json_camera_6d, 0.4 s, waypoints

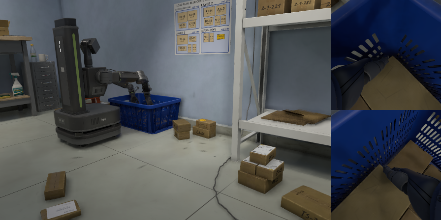R -182 -44 2470, -41 57 72, 65 73 -20, 18, tips 50 79 70, 26 106 94, 4 112 101, -17 105 95, -37 91 82. L -281 -61 2563, 62 75 -23, 38 -55 -74, 15, tips 51 -79 70, 26 -104 96, 5 -109 102, -17 -103 97, -37 -90 84. Base. Camera 673, -3 -97 -22
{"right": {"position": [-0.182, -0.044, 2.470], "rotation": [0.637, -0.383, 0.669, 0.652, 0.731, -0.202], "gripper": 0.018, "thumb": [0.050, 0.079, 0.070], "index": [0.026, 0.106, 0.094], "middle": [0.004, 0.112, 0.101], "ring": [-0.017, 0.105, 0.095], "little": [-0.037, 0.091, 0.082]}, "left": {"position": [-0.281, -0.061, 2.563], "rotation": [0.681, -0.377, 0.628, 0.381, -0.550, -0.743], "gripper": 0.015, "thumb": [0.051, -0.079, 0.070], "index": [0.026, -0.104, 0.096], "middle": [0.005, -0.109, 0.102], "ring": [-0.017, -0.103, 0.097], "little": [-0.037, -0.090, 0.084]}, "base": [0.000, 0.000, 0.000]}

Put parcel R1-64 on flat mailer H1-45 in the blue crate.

{"right": {"position": [-0.186, -0.045, 2.473], "rotation": [0.642, -0.383, 0.664, 0.640, 0.744, -0.190], "gripper": 0.016, "thumb": [0.053, 0.077, 0.071], "index": [0.026, 0.104, 0.094], "middle": [0.005, 0.110, 0.101], "ring": [-0.017, 0.103, 0.097], "little": [-0.037, 0.088, 0.083]}, "left": {"position": [-0.277, -0.061, 2.557], "rotation": [0.679, -0.378, 0.629, 0.367, -0.568, -0.737], "gripper": 0.025, "thumb": [0.058, -0.074, 0.072], "index": [0.026, -0.109, 0.092], "middle": [0.005, -0.117, 0.097], "ring": [-0.018, -0.110, 0.093], "little": [-0.039, -0.092, 0.081]}, "base": [0.000, 0.000, 0.000]}
